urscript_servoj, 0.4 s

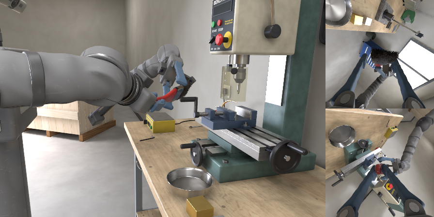R joints 61 100 -60 120 -38 41 -39, 479 -323 306, 57 76 -32, -54 64 54, 13. L joints 75 -6 -45 60 -107 90 37, 557 -251 314, -22 -88 -42, 27 -47 84, 78. Camera 320 -916 418, 28 94 -21, 96 -29 1
servoj([1.0668, 1.7409, -1.0393, 2.1012, -0.6580, 0.7151, -0.6764]) # right
rq_move(229) # right
servoj([1.3030, -0.1056, -0.7898, 1.0433, -1.8691, 1.5648, 0.6490]) # left
rq_move(94) # left

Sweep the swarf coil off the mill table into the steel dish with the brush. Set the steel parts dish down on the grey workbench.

servoj([1.0681, 1.7413, -1.0413, 2.1013, -0.6541, 0.7141, -0.6800]) # right
rq_move(255) # right
servoj([1.2928, -0.1209, -0.7718, 1.0416, -1.8996, 1.5724, 0.6499]) # left
rq_move(177) # left
